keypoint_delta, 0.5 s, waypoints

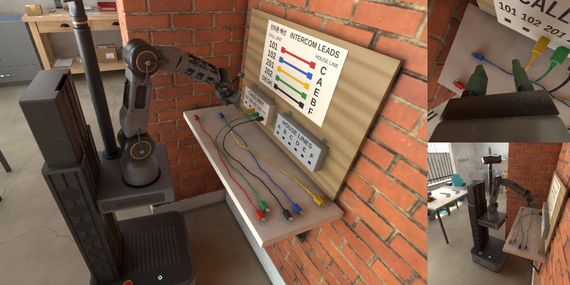R 110 548 1059, 31 80 52, 85 1 -52, 50. Base. Camera 679, 3 59 80, 100 -5 0

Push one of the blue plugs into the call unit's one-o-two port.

R491563530419495493440494563 B500500500
